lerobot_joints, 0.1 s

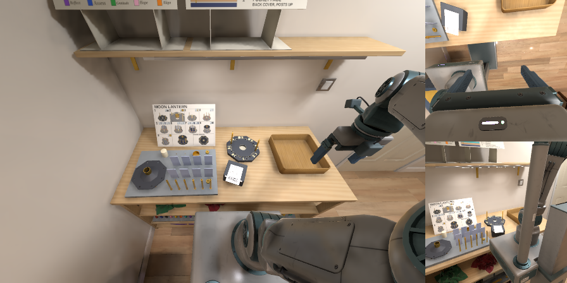R joints 9 -17 -33 120 -10 75 -38, 246 -229 445, 0 0 -100, 0 -100 0, 110. Torso joints 602. Base. Head -1 49. Camera 1 149 811, 66 -1 -75, -1 -100 0
{"j1.pos": 8.7, "j2.pos": -16.8, "j3.pos": -33.5, "j4.pos": 119.8, "j5.pos": -9.5, "j6.pos": 74.6, "j7.pos": -38.5, "grip.pos": 100, "t1.pos": 602.2, "forward.pos": 0.0, "left.pos": 0.0, "turn_left.pos": 0.0, "pan.pos": -0.6, "tilt.pos": 48.7}

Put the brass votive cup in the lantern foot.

{"j1.pos": 8.6, "j2.pos": -16.6, "j3.pos": -32.6, "j4.pos": 120.2, "j5.pos": -9.2, "j6.pos": 74.1, "j7.pos": -36.6, "grip.pos": 100, "t1.pos": 602.2, "forward.pos": 0.0, "left.pos": 0.0, "turn_left.pos": 0.0, "pan.pos": -0.6, "tilt.pos": 48.6}
